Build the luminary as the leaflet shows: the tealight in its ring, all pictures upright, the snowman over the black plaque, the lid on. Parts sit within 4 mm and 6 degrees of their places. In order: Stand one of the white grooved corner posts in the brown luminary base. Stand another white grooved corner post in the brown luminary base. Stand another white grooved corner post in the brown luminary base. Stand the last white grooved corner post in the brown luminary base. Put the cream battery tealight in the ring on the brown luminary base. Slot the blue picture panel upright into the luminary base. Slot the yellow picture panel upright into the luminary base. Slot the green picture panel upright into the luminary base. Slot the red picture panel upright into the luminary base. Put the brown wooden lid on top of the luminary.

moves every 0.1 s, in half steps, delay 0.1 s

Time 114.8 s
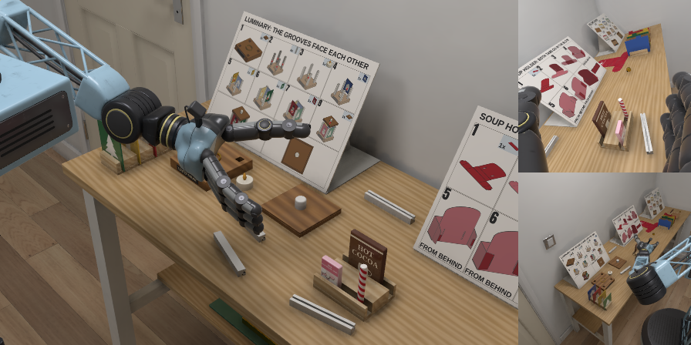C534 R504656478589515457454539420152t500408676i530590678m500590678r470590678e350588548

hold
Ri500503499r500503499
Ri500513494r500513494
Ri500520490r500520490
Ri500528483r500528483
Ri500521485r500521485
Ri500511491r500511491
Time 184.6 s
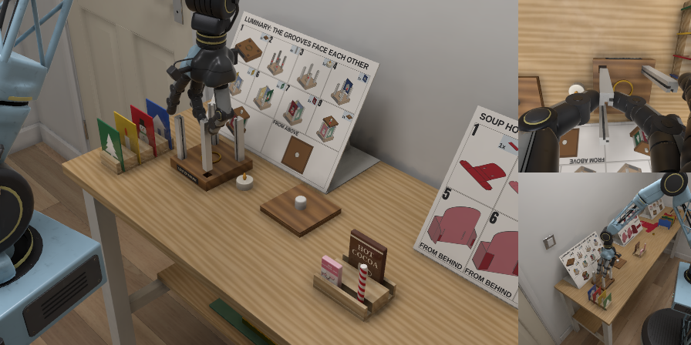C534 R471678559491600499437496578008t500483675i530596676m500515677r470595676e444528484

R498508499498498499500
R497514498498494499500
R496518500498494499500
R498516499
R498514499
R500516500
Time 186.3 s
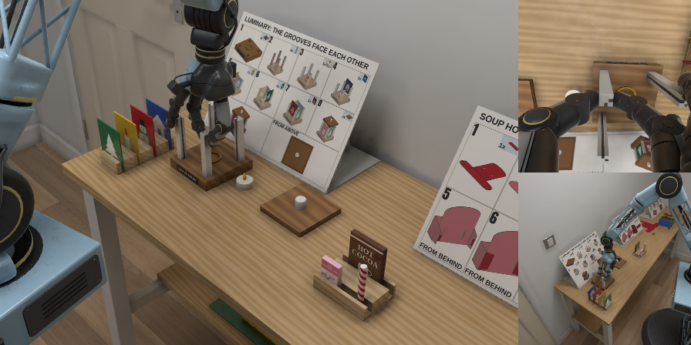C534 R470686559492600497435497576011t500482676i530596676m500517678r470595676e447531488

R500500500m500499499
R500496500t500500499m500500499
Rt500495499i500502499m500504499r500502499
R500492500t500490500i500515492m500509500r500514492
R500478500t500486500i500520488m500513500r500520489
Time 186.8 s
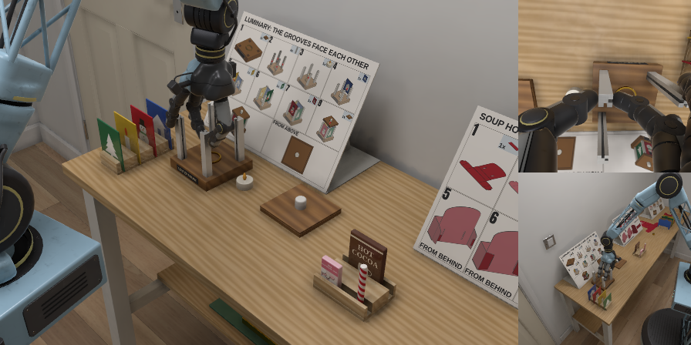C534 R470686559492600497435497576021t500477675i530600674m500521677r470598674e446531488

R501456498500498500500t500487500i500519488m500513501r500518490
R505434496500486500500t500489500i500514490m500511501r500513491
R514424497503470499500i500510492r500511492
R521444496503452499500m500503500r500508493
R525474496503440499500i500504497
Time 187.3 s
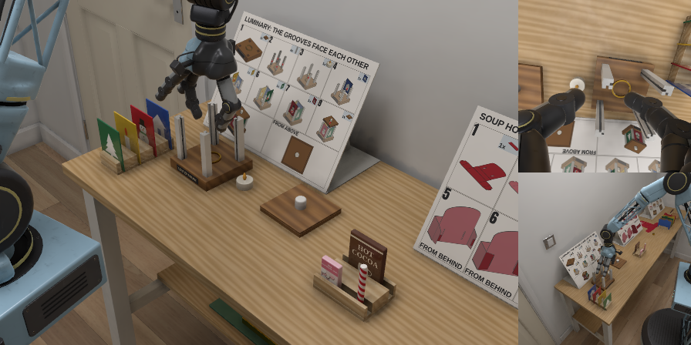C534 R473671558493600498422496562050t500463676i530623659m500536678r470622659e443526480

R530496497503434499500r500502498
R533498496504432500500r500502499
R532498493505432499500
R531498495504432498500
R528500496504432498500
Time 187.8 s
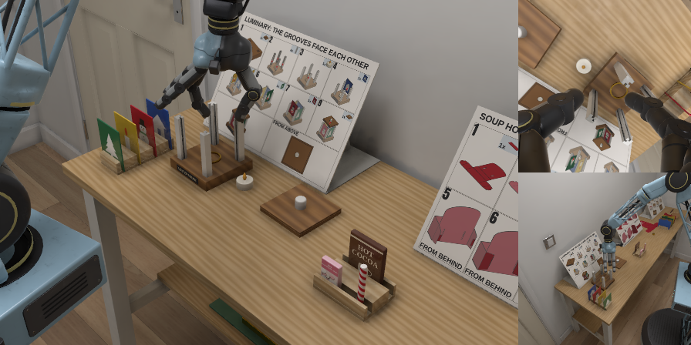C534 R480670557495600498400496508050t500462676i530625657m500536678r470625657e450527476

R528504496504432498500e524508491
R531518495504432498500
R530538497502434497500
R525574496501442498500
R521602496501452498500
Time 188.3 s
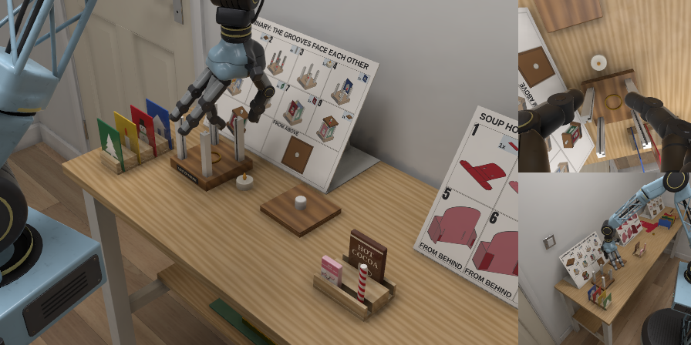C534 R488678556498600499413498452050t500462676i530625657m500536678r470625657e460532475

R513614498501468498500
R507604500501484498500
R503580499501494498500
R500556500
R498528499
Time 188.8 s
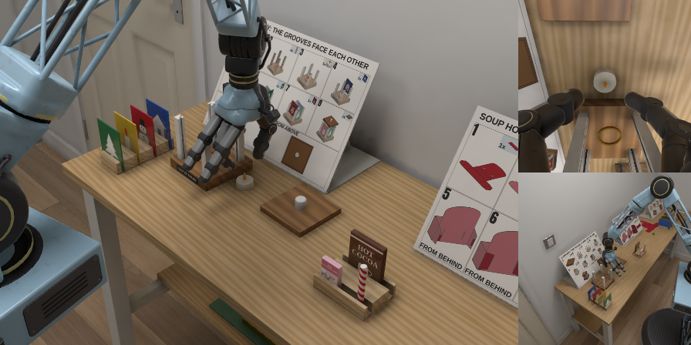C534 R490701556498600499422498438050t500462676i530625657m500536678r470625657e471544484

hold
hold
hold
hold
R501516498
R502532497
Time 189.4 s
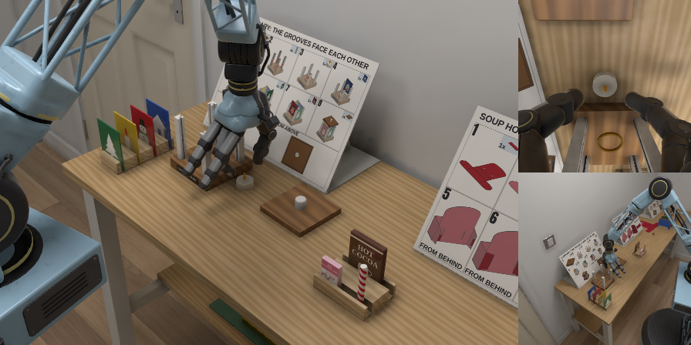C534 R489702556499600499421498438050t500462676i530625657m500536678r470625657e471544484

R501542498
R501538498
R500530500
R501524498
R500514500
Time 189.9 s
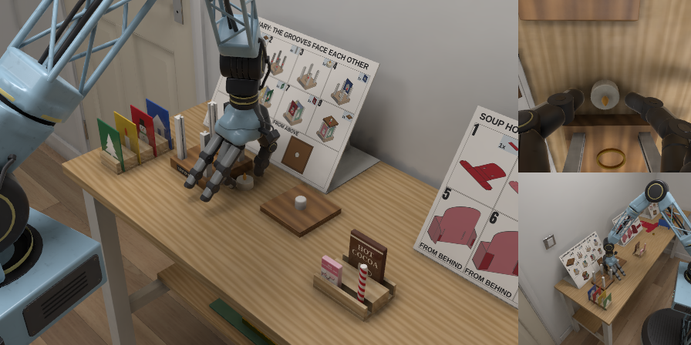C534 R490711556499600499421498438050t500462676i530625657m500536678r470625657e474550489

hold
hold
R501502498t500503500m500497500
R504502498t500504500m500495500
Rt500504500
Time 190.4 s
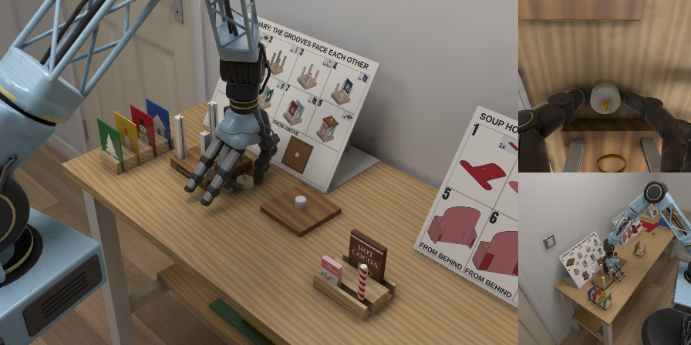C534 R490712556499600499421499438047t500463676i530625657m500533678r470625657e474550489

Rt500504500m500495500
Rt500504500m500495500
Rt500504500m500495500
Rt500504500m500495500
Rt500504500m500495500
